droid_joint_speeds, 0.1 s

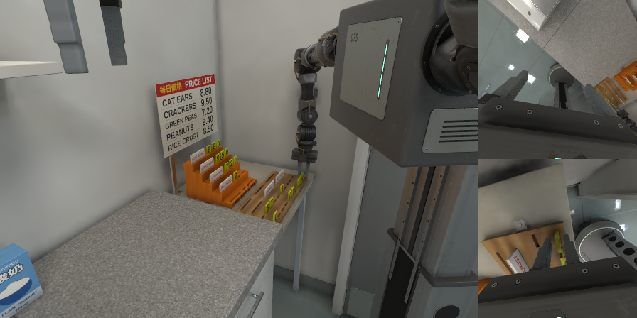R joints 26 86 -119 94 4 -7 -149, 69 -626 846, 1 0 -100, -87 49 0, 24. L joints 140 13 -133 79 -74 52 144, 564 219 1422, 0 0 -100, 0 -100 0, 110. Torso joints 937. Base. Camera 405 584 1435, -2 -92 -38, -100 3 -2

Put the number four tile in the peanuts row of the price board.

[0.00, -0.02, 0.01, -0.02, -0.01, 0.01, 0.01, 0.78, -0.01, -0.02, -0.01, -0.03, 0.00, 0.01, -0.01, 0.00, 0.000, 0.000, 0.000, 0.00]
